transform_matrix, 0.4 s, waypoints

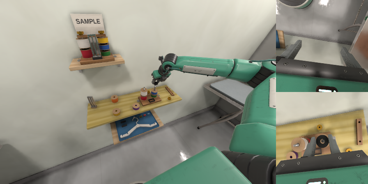R 627 -364 150, 50 1 -87, 0 -100 -1, 34. L 365 437 175, 0 0 -100, 0 100 0, 110. Base. Head -21 38. Camera 134 -31 512, 73 -29 -62, -36 -93 0
right matrix: 0.867 0.001 0.498 0.627 -0.003 -1.000 0.008 -0.364 0.498 -0.008 -0.867 0.150; gripper: 0.034
left matrix: -1.000 0.000 -0.002 0.365 0.000 1.000 0.000 0.437 0.002 0.000 -1.000 0.175; gripper: 0.110
base: 0.000 0.000 0.000
head: -0.372 0.668

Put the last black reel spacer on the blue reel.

right matrix: 0.867 0.002 0.498 0.626 -0.003 -1.000 0.008 -0.362 0.498 -0.009 -0.867 0.109; gripper: 0.032
left matrix: -1.000 0.000 -0.001 0.365 0.000 1.000 0.000 0.437 0.001 0.000 -1.000 0.175
head: -0.371 0.667
